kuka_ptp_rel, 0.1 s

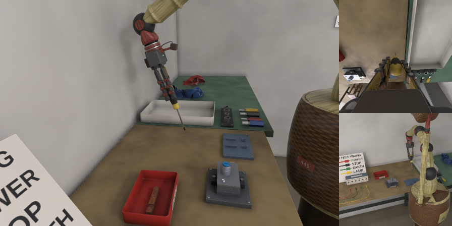R joints 34 35 26 62 -2 76 -5, 549 -358 174, -29 15 -95, -46 -89 0, 31. Torso joints 261. Camera 753 448 412, -22 -91 -36, -97 25 -4

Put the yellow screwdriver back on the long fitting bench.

PTP_REL {A1 0.03, A2 1.20, A3 -0.18, A4 -1.08, A5 0.22, A6 -0.99, A7 -0.11}
GRIP(0.9)
